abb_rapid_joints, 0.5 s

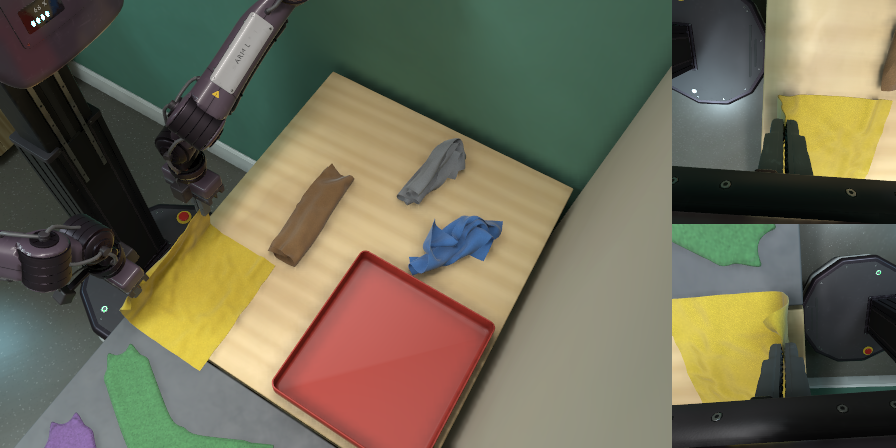R joints -19 38 -21 111 -56 -59 0, 274 -201 893, 7 5 -100, -100 1 -7, 2. L joints 60 17 -115 100 -56 -38 78, 275 12 895, 8 -6 -100, 100 0 8, 2. Torso joints 946. Base. Camera 817 -381 1957, -24 42 -88, 85 53 2
T_ROB_R: MoveAbsJ [-18.6,38.2,-21.0,111.2,-56.3,-59.1,0.3], vmax, fine, tool0;
T_ROB_R: g_MoveTo 2.4;
T_ROB_L: MoveAbsJ [59.5,16.5,-114.9,99.8,-55.8,-38.1,77.7], vmax, fine, tool0;
T_ROB_L: g_MoveTo 1.9;
Set_torso [946.4];
Set_base [0.0,0.0,0.0];

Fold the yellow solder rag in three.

T_ROB_R: MoveAbsJ [-16.8,35.5,-19.3,108.5,-60.5,-59.2,0.7], vmax, fine, tool0;
T_ROB_R: g_MoveTo 0.0;
T_ROB_L: MoveAbsJ [59.9,16.3,-114.4,97.7,-55.8,-34.8,76.4], vmax, fine, tool0;
T_ROB_L: g_MoveTo 0.0;
Set_torso [947.2];
Set_base [-0.1,-0.2,0.0];
